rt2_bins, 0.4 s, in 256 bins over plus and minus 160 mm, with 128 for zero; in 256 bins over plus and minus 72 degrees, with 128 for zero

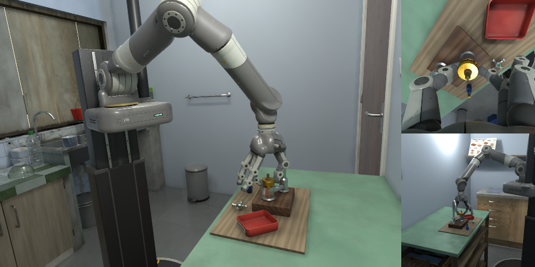R 468 338 120, 0 0 -100, -44 -90 0, 40, tips 0 -33 175, 30 103 173, 0 30 177, -30 95 176. Base. Camera 980 -363 473, -77 61 -20, 63 77 -8

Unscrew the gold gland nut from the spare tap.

0 128 128 128 128 128 126 179 128 112 131 128 125 130 128 150 134 128 128 128 128 128 128
